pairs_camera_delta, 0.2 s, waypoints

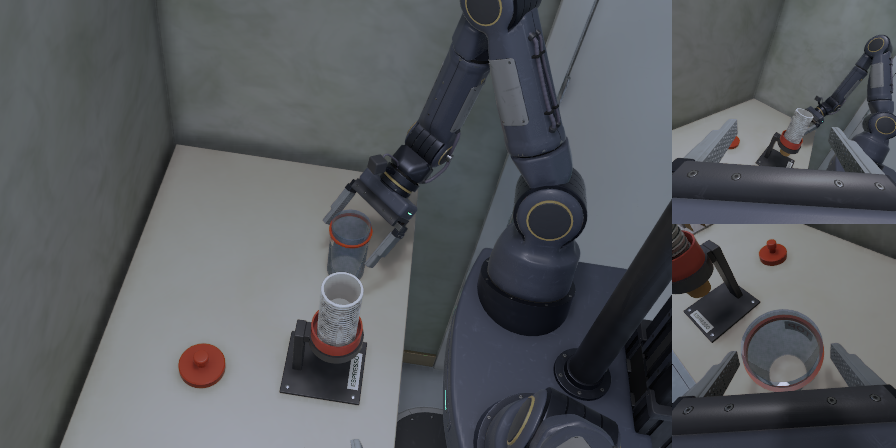R 27 27 1368, -62 76 21, -62 -63 46, 110. L -33 277 874, -17 -73 66, 96 -27 -6, 110. Base. Camera 1968, 7 -63 -78

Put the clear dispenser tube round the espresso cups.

R: position x=-4 y=+8 z=+6 rotation rx=+0.1 ry=+0.1 rz=+0.7 grip=-40 | L: position x=+1 y=+0 z=+0 rotation rx=+0.0 ry=+0.0 rz=+0.1 | base forward=+0 left=+0 turn_left=+0.0
